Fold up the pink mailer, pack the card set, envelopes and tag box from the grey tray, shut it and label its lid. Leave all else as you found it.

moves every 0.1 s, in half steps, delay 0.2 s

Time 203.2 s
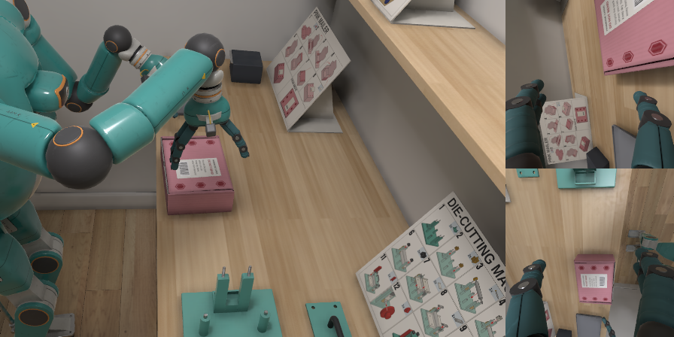C538 R497657459512599503403512478126t500425645i512574647m488574647e451617397 L477678549582556487445583509126t500575645i512426647m488426647e393707579

done
